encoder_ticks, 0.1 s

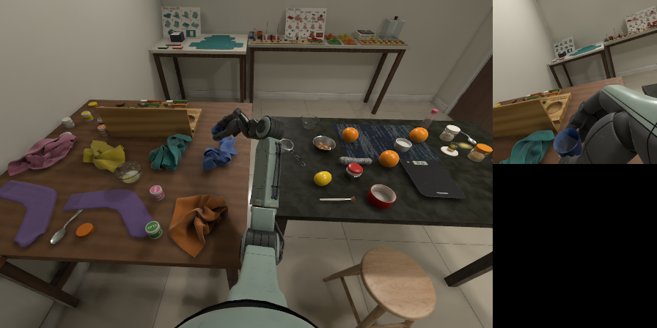R joints 7 39 89 41 -79 31, 803 108 169, 11 81 -58, 99 -14 0, 31, tips 20 28 149, 32 79 150, 8 78 150, -13 51 67. Torso joints 481. Base. Head 0 44. Camera 112 0 666, 72 0 -70, 0 -100 0
2130,2494,3060,2516,1150,2404,31,20,28,149,32,79,150,8,78,150,-13,51,67,481,0,0,2048,2049,2550

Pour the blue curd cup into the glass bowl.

2167,2487,3073,2484,1166,2434,16,22,43,145,30,70,148,8,75,149,-13,51,67,481,0,0,2048,2049,2550
